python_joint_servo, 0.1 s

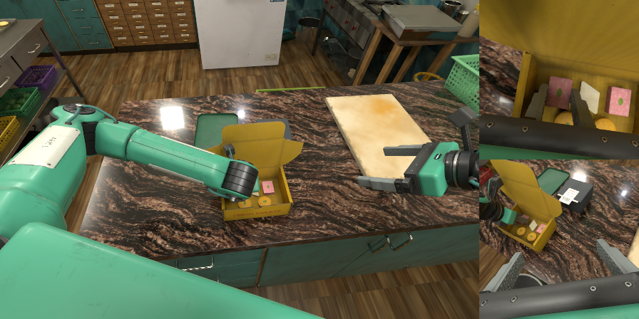R joints 39 62 -37 130 -99 58 -5, 506 -178 1174, 37 67 -64, 87 -50 -1, 110. L joints 68 36 -100 121 -143 91 114, 493 142 955, 42 18 -89, 39 -92 0, 34. Torso joints 786. Base. Head 17 51. Camera 128 21 1571, 60 18 -78, 29 -96 0
right.servo_j([0.681, 1.079, -0.647, 2.271, -1.728, 1.010, -0.087])
right.gripper.move(0.110)
left.servo_j([1.181, 0.625, -1.751, 2.108, -2.496, 1.584, 1.989])
left.gripper.move(0.034)
torso.move(0.786)
base.move(0.000, 0.000, 0.000)
head.move(0.291, 0.887)

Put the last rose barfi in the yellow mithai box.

left.servo_j([1.168, 0.620, -1.755, 2.094, -2.507, 1.579, 1.996])
left.gripper.move(0.049)
